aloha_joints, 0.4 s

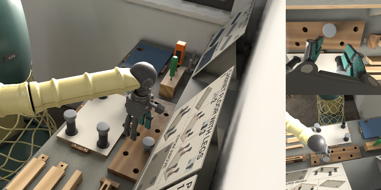R joints 97 16 89 75 96 92 -119, 856 60 131, 0 1 -100, -4 -100 -1, 66. Torso joints 548. Camera 1275 -552 894, -43 64 -63, 79 61 9
[1.689, 0.284, 1.558, 1.308, 1.675, 1.614, -2.077, 0.59, 0.548]

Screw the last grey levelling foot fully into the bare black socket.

[1.673, 0.232, 1.555, 1.214, 1.660, 1.608, -2.422, 0.59, 0.548]
